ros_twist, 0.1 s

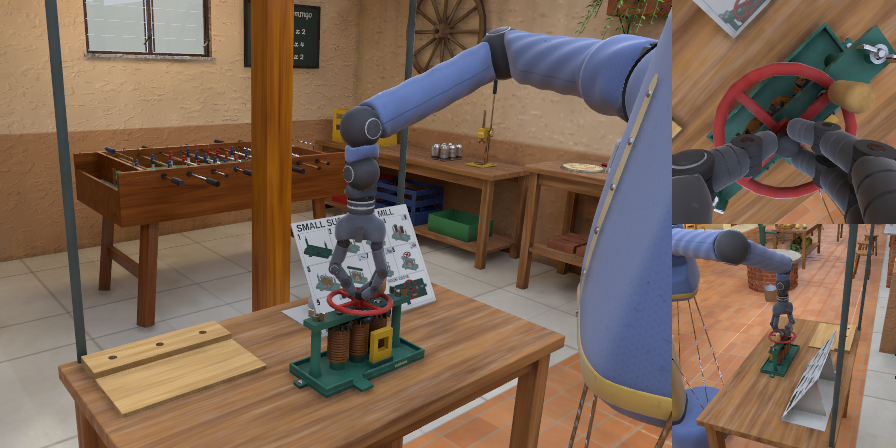R 612 -393 188, -2 0 -100, -97 -25 2, 9, tips 0 -17 176, 15 12 177, -15 17 178. Base. Camera 220 802 685, 34 -90 -27, -93 -36 3

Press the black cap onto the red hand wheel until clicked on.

twist: {linear: {x: -0.005, y: -0.003, z: 0.004}, angular: {x: 0.00, y: 0.00, z: 0.00}}
gripper: {position: 0.000}
thumb: {thumb_x: 0.000, thumb_y: 0.000, thumb_z: 0.000}
index: {index_x: 0.000, index_y: 0.000, index_z: 0.000}
middle: {middle_x: 0.000, middle_y: 0.000, middle_z: 0.000}
cmd_vel: {linear: {x: 0.000, y: 0.000}, angular: {z: 0.00}}
